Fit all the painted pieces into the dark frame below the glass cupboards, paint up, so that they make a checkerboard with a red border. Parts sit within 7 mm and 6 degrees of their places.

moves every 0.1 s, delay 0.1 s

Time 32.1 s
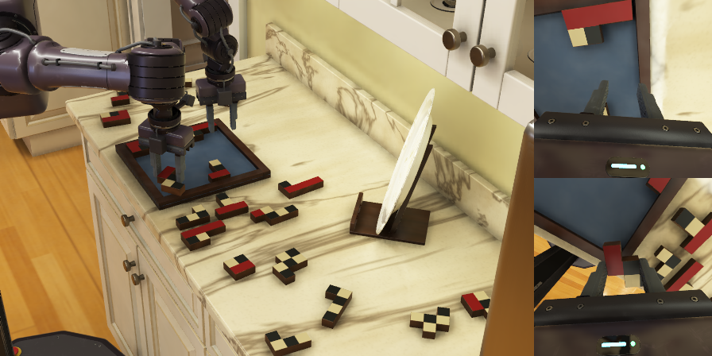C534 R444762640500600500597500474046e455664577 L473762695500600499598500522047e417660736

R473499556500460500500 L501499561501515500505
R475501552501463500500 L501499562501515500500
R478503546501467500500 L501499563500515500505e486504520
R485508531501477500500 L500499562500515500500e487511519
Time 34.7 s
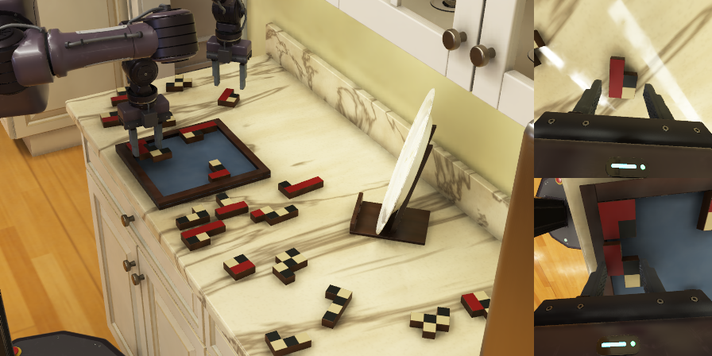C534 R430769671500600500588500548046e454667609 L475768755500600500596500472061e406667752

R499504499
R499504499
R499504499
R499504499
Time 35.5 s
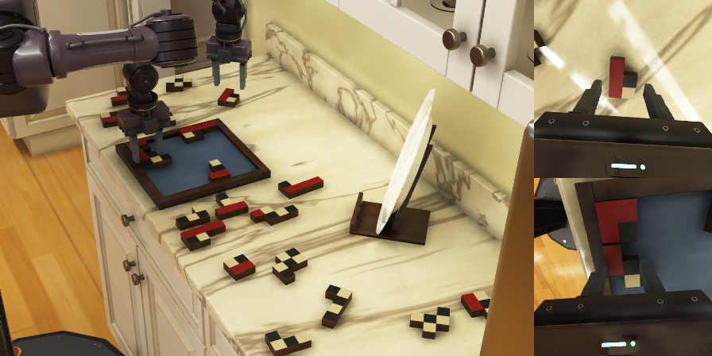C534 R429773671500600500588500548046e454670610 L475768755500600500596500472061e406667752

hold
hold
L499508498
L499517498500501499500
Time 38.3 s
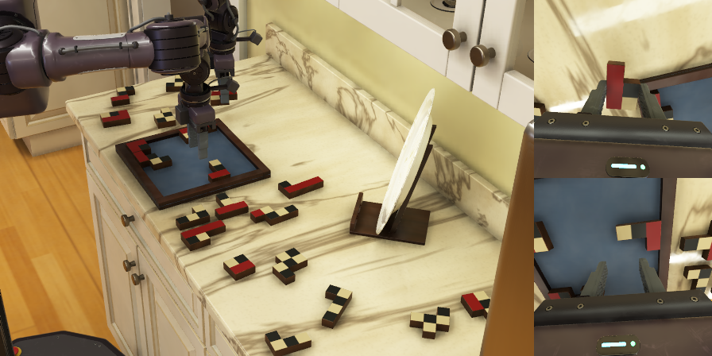C534 R464763661500600500528500404046e456665592 L472762724500600500498500400046e409657746

R530500489500547500500e500499500 L494499460500546500500e511501485
R530499491500546500497 L494499462499546500500
R530499491500547500500e500504503 L496500465499543500500
R529499490500547500500e500503505 L496503468500538500500
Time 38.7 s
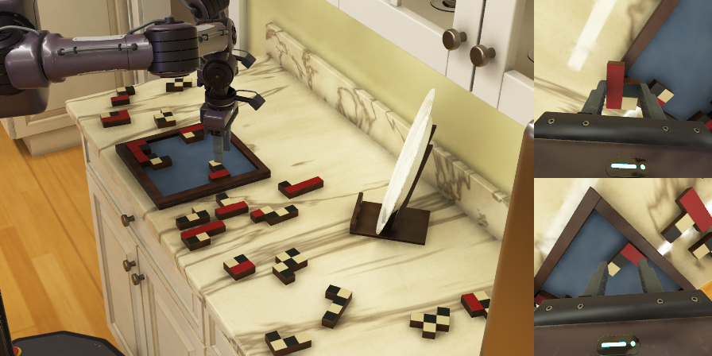C534 R478762657500600500458500409043e456666592 L470762707500600499433499426046e414656740

R530498490500546499500e500506506 L496509478500526500500
R530499490500546499500e500503509 L497512487500515499500
R529500491500547500500e500505511 L497509495500507500500e505509496
R529499492500547500497e500509512
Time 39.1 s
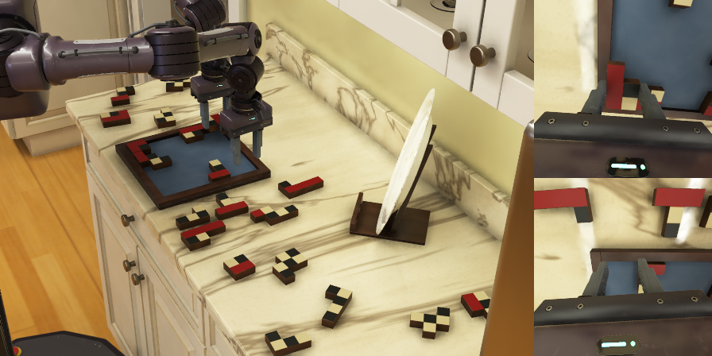C534 R492762653500600500408500460043e456667593 L469767698500600500411500454046e417657735

R529500491499546500500e501513516
R529499491500546500500e499507519
R529499490500547499496e499508523
R530499491500546499500e497514529
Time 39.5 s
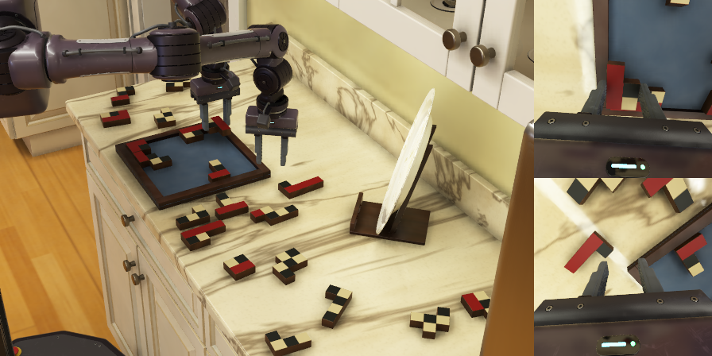C534 R506763649499600500405499531039e456670599 L469767698499600500411499454046e417657735

R525503491500542500500e494518535
R521507492499537500500e489518544
R515511495500526499500e488519541
R508512498500514498500e489520530
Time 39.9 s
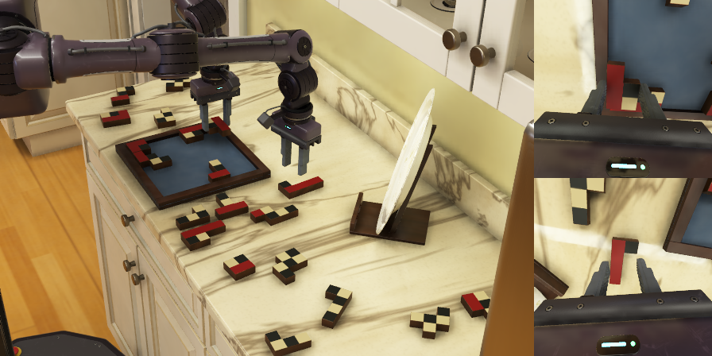C534 R518765646499600500439499580039e453677614 L469767698499600500411499454046e417657735

R500509497e492515517
R497502497e496507507
R496499496500500500500e499502502
Re499502502
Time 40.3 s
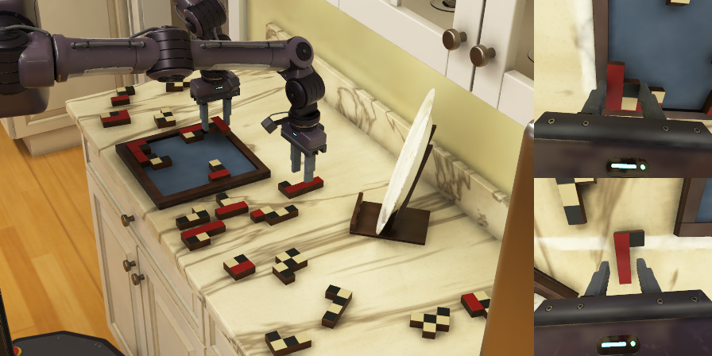C534 R520768646500600500446500584039e451680618 L469767698499600500411499454046e416657735

hold
hold
hold
hold
L499500500
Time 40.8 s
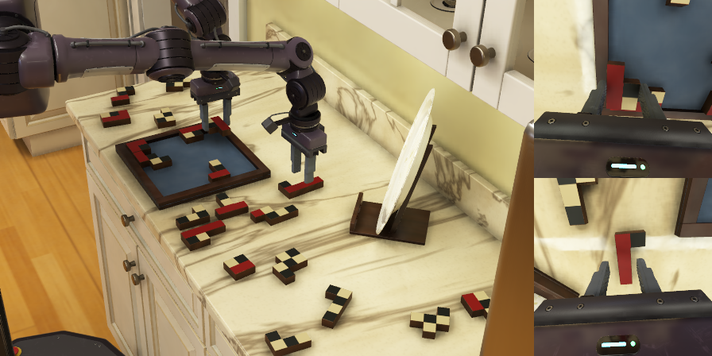C534 R520769646499600500446500584039e451681618 L469767698499600500411499454046e416658735

L499500501
hold
L498499500
hold
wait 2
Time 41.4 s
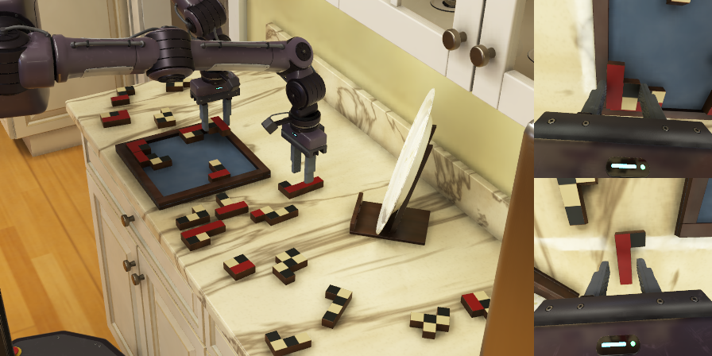C534 R520769646499600500446500584039e451681618 L468767699499600500411499454046e416658736

L499501499500500499500
L499503499
L499503500
L499502500
L499502499
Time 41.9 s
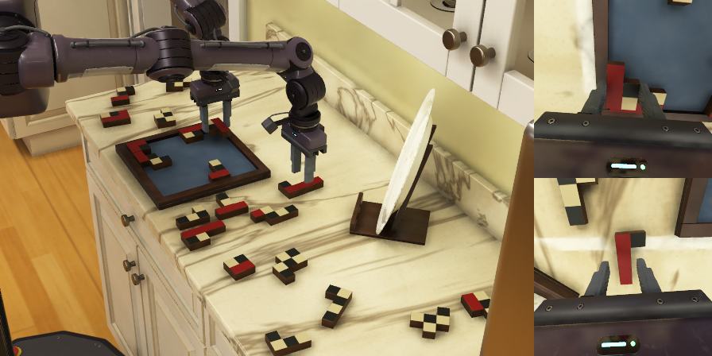C534 R520769646499600500446500584039e451680618 L469768698500600500411500454046e416658736

L499502499
L498502500
L498503500
L499504500
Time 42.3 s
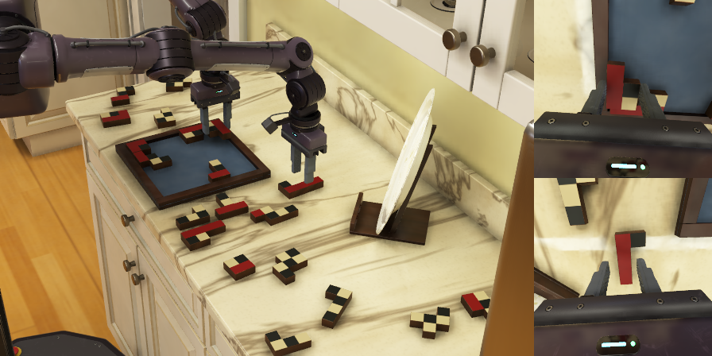C534 R520769646499600500446500584039e451680618 L469770698500600500411500454046e417659735

L499504500
L498504500
L498505500500499499500
L499505500
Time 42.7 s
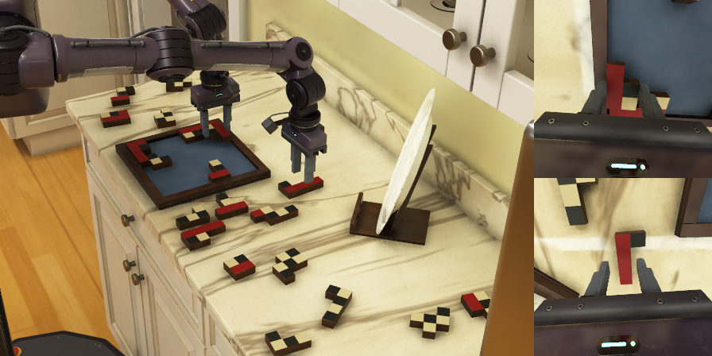C534 R520769646499600500446500584039e451680618 L469772699500600500411500454046e417660735

L499504500500499500500
L499502500e502507498
Le501507500
hold
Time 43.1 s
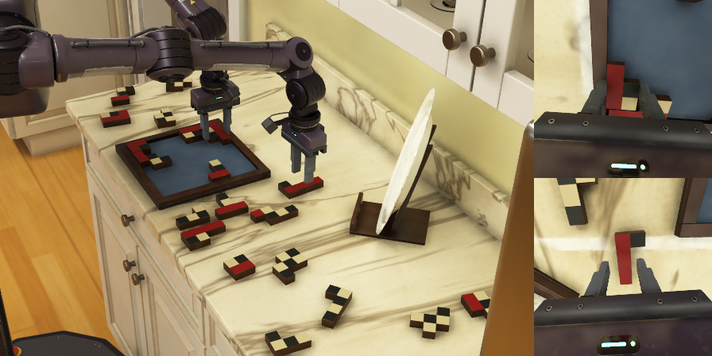C534 R520769646499600500446500584039e451680618 L469774699500600500412500452046e417663736

hold
R493508498
R491516498500501499500
R492518498
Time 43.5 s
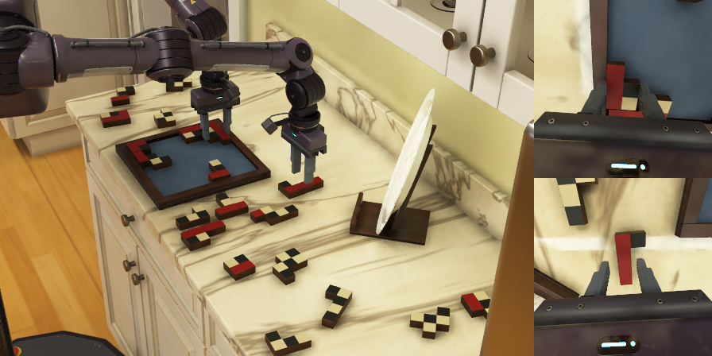C534 R519771646500600500446500584039e451682618 L469774699500600500412500452046e417663736

R495514498500500499472 L499500500500500500510
R495507499 L499500500500500500506
hold
hold
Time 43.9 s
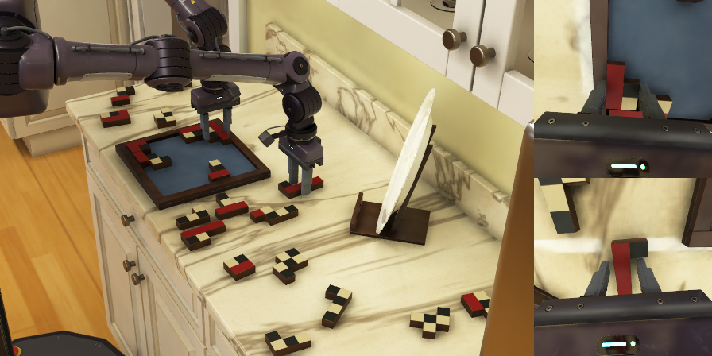C534 R519777646501600500446501584039e450685619 L469774699500600500412500452046e417663736

hold
hold
hold
hold
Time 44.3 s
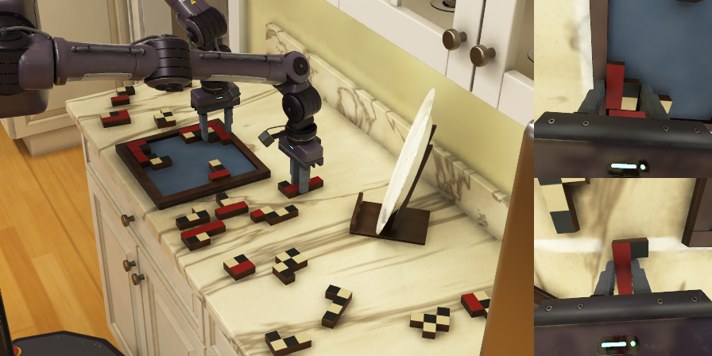C534 R519777646501600500446501584022e450685619 L469774699500600500412500452052e417663736

R496496498 L498497500
R496486498e505488492 L498486500
R494474498500499500500e510476483 L500475502500499500500
R487467501500492500500 L507473516500494500500
R478468508501482501500 L514478533500489500520
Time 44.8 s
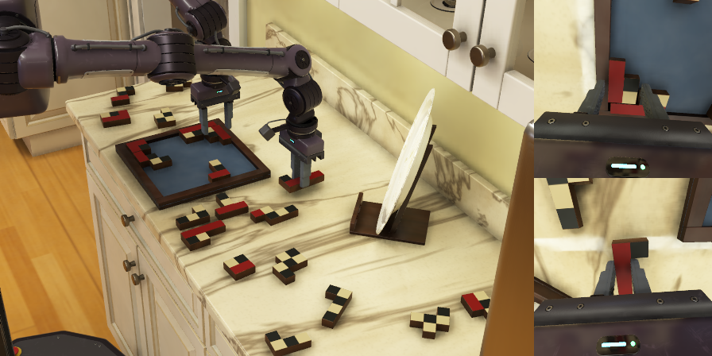C534 R518769646501600500444501583022e454675610 L469767700500600500413500451052e415658738

R467480517500469501500 L520487545500486500500
R458494524500458500500 L523496552500484500529
R455500527500453500500 L523500552500484500500e502514501
R455500527500453501500 L519500545500486500533e504516498
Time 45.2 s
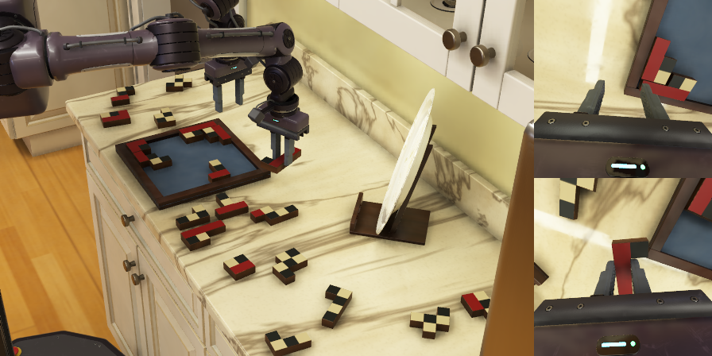C534 R504762654501600501410501544022e455665602 L479762721500600500426500433058e414660741

R455499527500453501500e497486512 L514499533501490499500e505514495
R455499526500453500500e496485515 L508499521501493499500e505509493
R456499525500453500500e495488517 L503499510
R456499526500454500500e494491520
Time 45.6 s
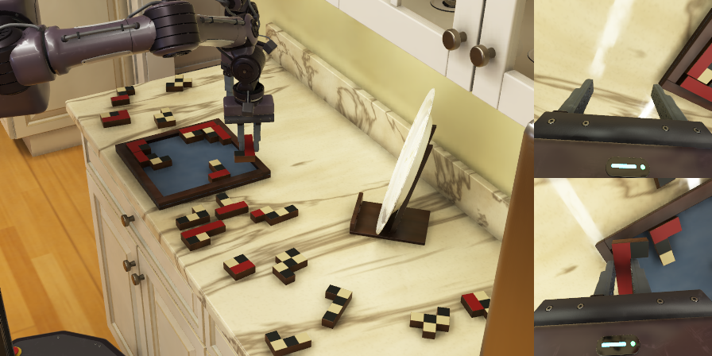C534 R484762667500600500404500473022e454659606 L485763734500600500436500423085e414663741

R457499526500454500500e492489524
R457499526500453500500e490489527
R457499526500453500500e489490526
R457500526500454501500e487491528
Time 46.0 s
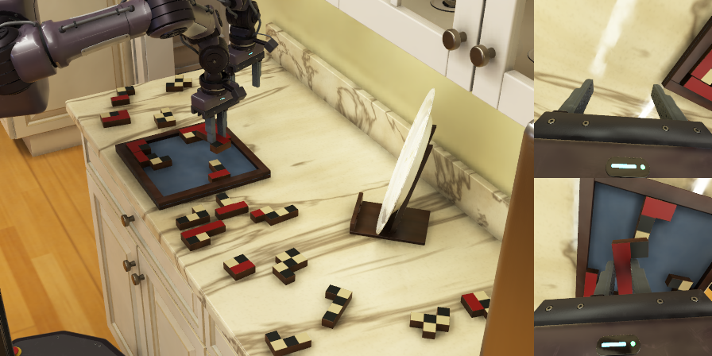C534 R466762678500600500446500416022e450653617 L485763734501600500436501423085e414663740

R457499526501454501500e486493528
R458499525501454500500e488501525
R460501523500457500500e491510522
R466503520500462500500e494516519
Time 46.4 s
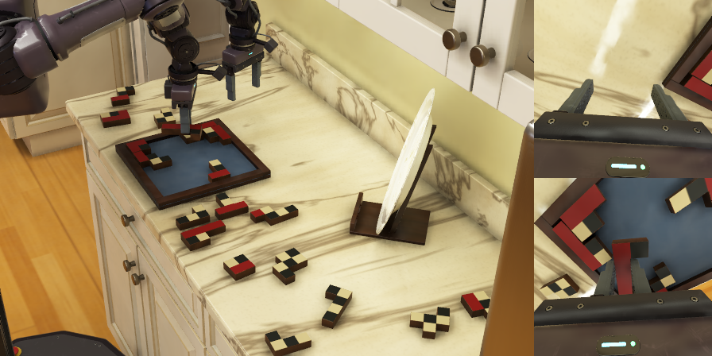C534 R447763690500600500514500401022e444652628 L485763735501600500436501423085e414663740

R477508514501474500500e498521513
R487513507501486500500e500521508
R494509501e500512504
R498502498500499500500e500506502
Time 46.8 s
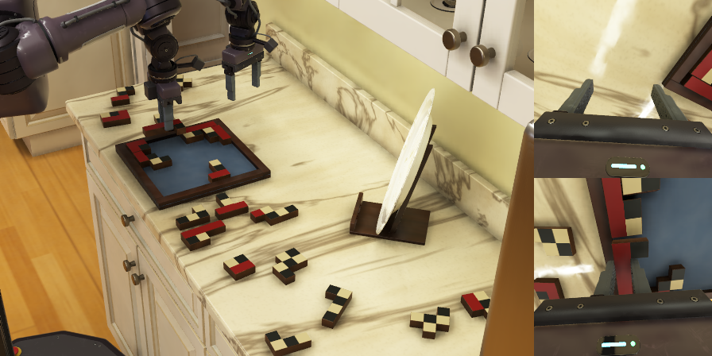C534 R438767696499600500546500411022e444659631 L485763735501600500436501423085e415663740

Re500503501
hold
hold
hold
hold
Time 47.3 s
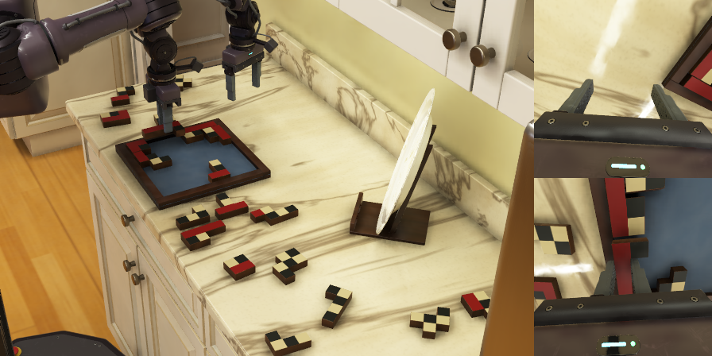C534 R438767696500600500546500411022e444660631 L485763735501600500436501423085e415663740

L499499498
hold
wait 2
R500500499
R502502499
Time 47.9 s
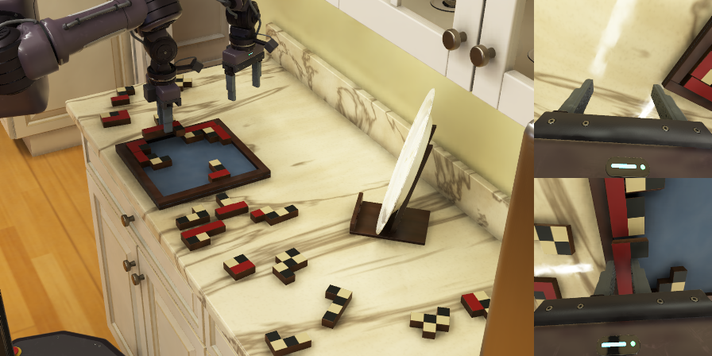C534 R438767696500600500546500411022e444660631 L485763734501600500436501423085e415663740

R502503498
R501502498
R500502499
R500502499
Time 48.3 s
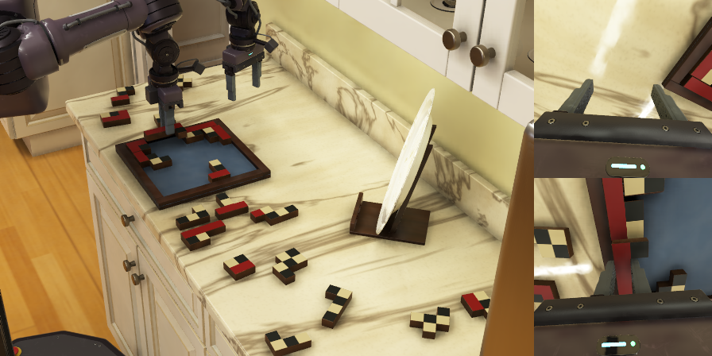C534 R439769696500600500546500411022e444661631 L485763734501600500436501423085e415663740

R499502499
R499503499
R499503498e502509499
R499499499e500500500
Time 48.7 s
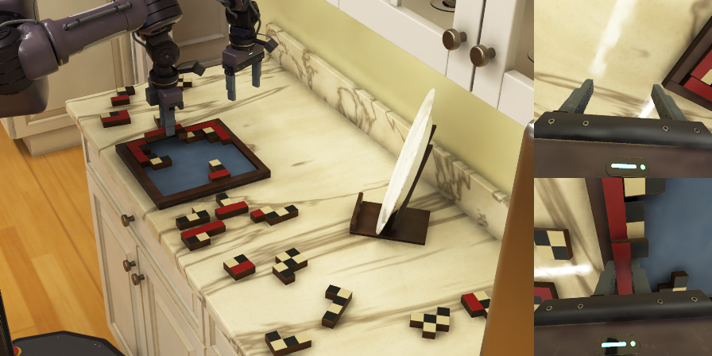C534 R439769696500600500546500411022e444662631 L485762734501600500436501423085e415663740

Re498496502
R499499499500500500500
hold
hold
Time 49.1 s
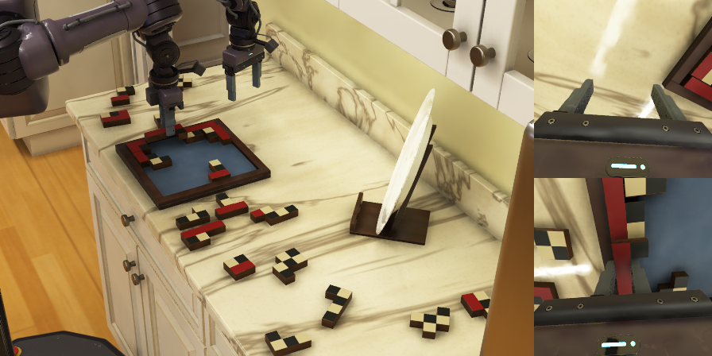C534 R439769696500600500546500411022e444661632 L485763734501600500436501423085e415663740

hold
hold
R499498497
R499497497
R499498497
